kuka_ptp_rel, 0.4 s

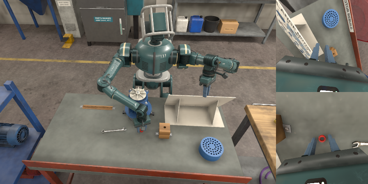R joints 83 21 -103 86 -96 74 44, 479 -66 775, 1 0 -100, 38 -92 1, 40. L joints 100 64 -66 114 93 -112 -80, 416 311 1087, 26 6 -96, 76 -63 17, 19. Torso joints 330. Base. Camera 1198 -20 1839, -72 -7 -69, -8 100 -1

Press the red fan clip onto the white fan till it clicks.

R: GRIP(0.0)
